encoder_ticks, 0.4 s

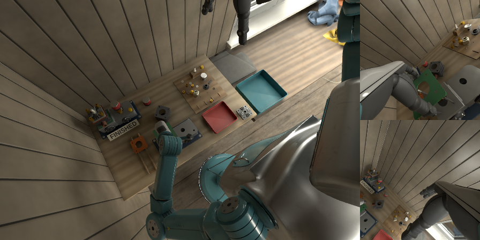R joints 144 -4 -76 51 -87 109 -123, 409 31 717, 0 0 -100, 100 0 0, 96, tips 15 -12 123, 21 106 124, 4 106 125. L joints 22 45 -24 130 30 -87 39, 431 243 216, 2 0 -100, -100 8 -2, 58, tips 16 3 124, 15 -94 126, 6 -45 63. Torso joints 404. Base. Camera 197 298 993, 30 -19 -94, -59 -80 -3
3690,2000,1183,2628,1056,3284,653,96,15,-12,123,21,106,124,4,106,125,2298,2558,1771,3525,2388,1055,2490,58,16,3,124,15,-94,126,6,-45,63,404,0,0,2048

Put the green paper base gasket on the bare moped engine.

3690,2000,1183,2629,1057,3284,654,96,15,-12,123,21,106,124,4,106,125,2285,2557,1769,3519,2378,1069,2491,43,15,-10,126,15,-83,127,6,-45,63,404,0,0,2048
